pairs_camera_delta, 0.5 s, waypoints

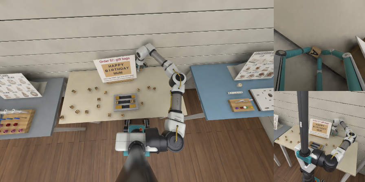R 27 -248 1054, -4 22 97, -97 21 -9, 33, tips 0 -38 199, 13 8 199, -13 8 200. Base. Camera 918, 0 -36 -93

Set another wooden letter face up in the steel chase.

position x=+0 y=+1 z=+1 grip=-5 thumb thumb_x=+0 thumb_y=+3 thumb_z=+1 index index_x=-2 index_y=-1 index_z=+1 middle middle_x=+2 middle_y=-1 middle_z=+1 | base forward=+0 left=+0 turn_left=+0.0
